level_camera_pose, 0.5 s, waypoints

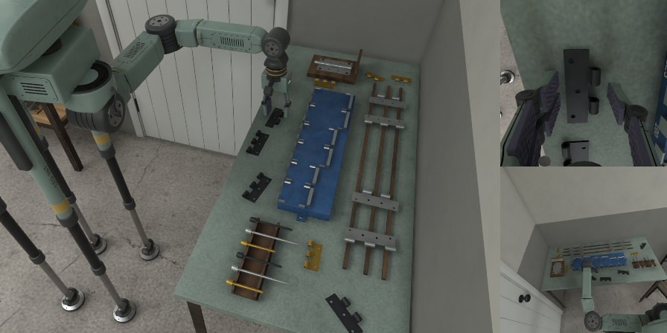R 89 838 1004, 6 100 -2, 92 -6 -39, 53. Base. Camera 869, 0 75 67, 100 0 0
R522709501506600498592494461053 B500500500

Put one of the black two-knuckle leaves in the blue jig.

R522713501506600498592493461034
